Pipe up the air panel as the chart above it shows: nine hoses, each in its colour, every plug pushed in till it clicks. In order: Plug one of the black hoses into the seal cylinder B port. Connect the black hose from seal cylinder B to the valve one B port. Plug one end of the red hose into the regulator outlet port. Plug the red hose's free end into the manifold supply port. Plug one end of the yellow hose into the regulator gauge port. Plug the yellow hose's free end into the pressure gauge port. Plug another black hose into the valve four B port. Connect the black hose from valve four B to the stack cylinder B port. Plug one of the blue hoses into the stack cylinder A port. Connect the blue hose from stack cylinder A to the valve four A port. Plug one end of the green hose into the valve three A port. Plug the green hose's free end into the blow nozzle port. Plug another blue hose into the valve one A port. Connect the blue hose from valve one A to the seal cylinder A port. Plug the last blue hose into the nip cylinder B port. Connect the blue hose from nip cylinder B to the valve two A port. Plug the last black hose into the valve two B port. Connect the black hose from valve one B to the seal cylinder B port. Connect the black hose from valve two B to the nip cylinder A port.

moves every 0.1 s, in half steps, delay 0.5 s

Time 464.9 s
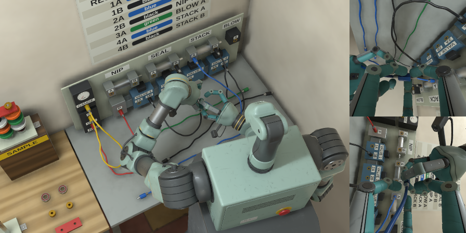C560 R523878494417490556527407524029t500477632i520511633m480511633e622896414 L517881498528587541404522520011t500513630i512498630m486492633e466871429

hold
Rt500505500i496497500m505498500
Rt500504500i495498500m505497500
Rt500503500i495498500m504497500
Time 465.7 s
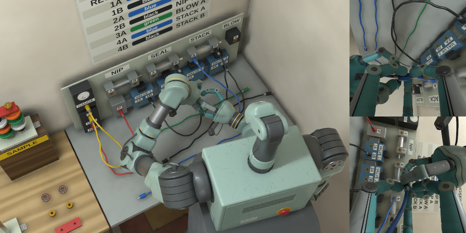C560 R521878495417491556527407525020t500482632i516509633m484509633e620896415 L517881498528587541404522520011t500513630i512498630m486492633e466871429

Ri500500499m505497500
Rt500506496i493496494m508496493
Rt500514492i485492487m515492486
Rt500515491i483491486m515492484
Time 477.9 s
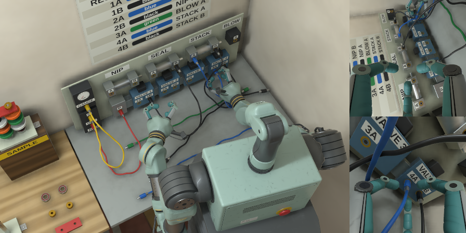C560 R544922554454505589583469545041t500472633i525514632m475515632e608884452 L489877484516526595529591470042t500529633i525485633m475486633e496898370

R553428465490470499500e524524430
R556418470492468500500e535512456
R556414472490472499500e546502475
R549410464486480498500e540502476
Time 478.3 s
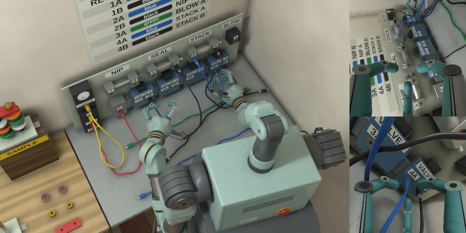C560 R546922549454509588583469547041t500472633i525514632m475514632e612888445 L489877484516526595529591470042t500529633i525485633m475486633e496898370

R543410456484492498500
R537410450480502497500m501501500
R534412445479510494500
R531414448478510490500
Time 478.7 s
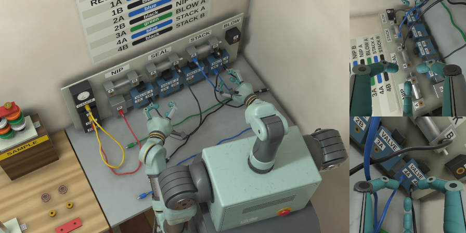C560 R554913543442515580575472559042t500471633i525514632m475514632e616893432 L489877484516526595529591470042t500529633i525485633m475486633e496898370

R529418456477510485500
R527424468477506477500
R525430478476502468500
R525436486477498463500
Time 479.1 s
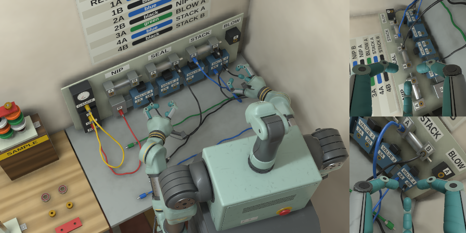C560 R561899537436522574570477567042t500471633i525514632m475514632e621894427 L490877485516526595529591470042t500529633i525485633m475486633e496898370

R522442489478494461500
R519452493480496466500
R514462494485496473500e511466574
R509476496490498483500
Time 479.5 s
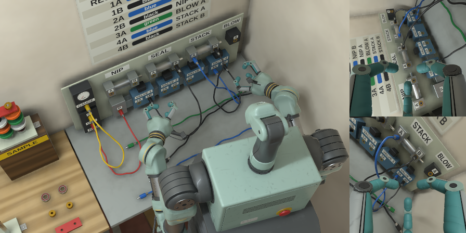C560 R566886529442536573572480566042t500471633i525514632m476515632e619895425 L489877484516526595529591470042t500529633i525485633m475486633e496898370

hold
R502494499
hold
hold
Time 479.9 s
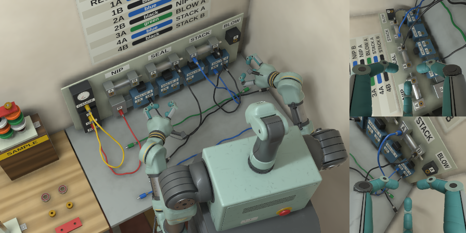C560 R569878528450555567566474570042t500471633i525514632m476515632e623889439 L490877484516526595529591470042t500529633i525485633m475486633e496898370

R504510501499504498500
R507526504495508495500
R512552508489514487500
R517574513484520481500
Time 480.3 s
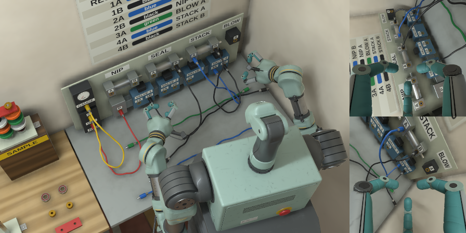C560 R570875527454561564564473572042t500471633i525514632m476515632e623887445 L490877484516526595529591470042t500529633i525485633m475486633e496898370

R522596518479526478500
R525610521475530477500
R527614524470532475500
R525610523467530476500
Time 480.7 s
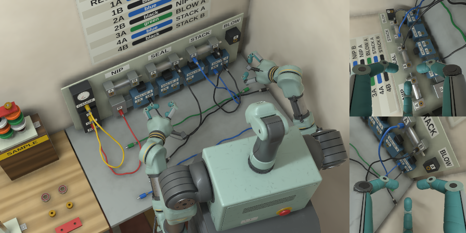C560 R571878528456563564565473571042t500471633i525514632m476515632e623887445 L490877484516526595529591470042t500529633i525485633m475486633e496898370

R523598523462528479500
R521588520459524483500
R519578520456520486500
R518570517453516489500
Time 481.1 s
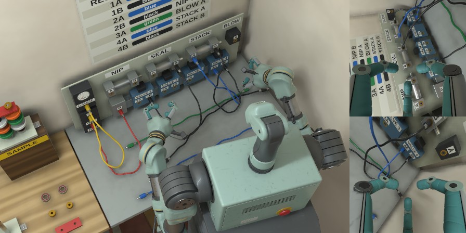C560 R575893531473575561571473565042t500471633i525514632m476515632e619888444 L489877484516526595529591470042t500529633i525485633m475486633e496898370

R518564517451514491500
R516560517450514492500
R514556516455512492500
R513550514458512493500
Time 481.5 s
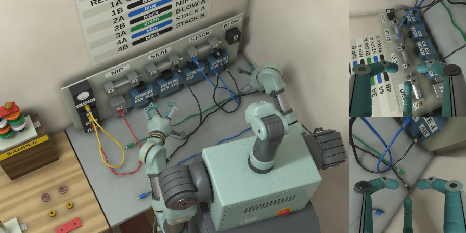C560 R580910535491588546578477559042t500471633i525514632m476515632e611887447 L489877484516526595529591470042t500529633i525485633m475486633e496898370

R510540509468508495500
R509526505476506496500
R506514502
R502504499494502498500
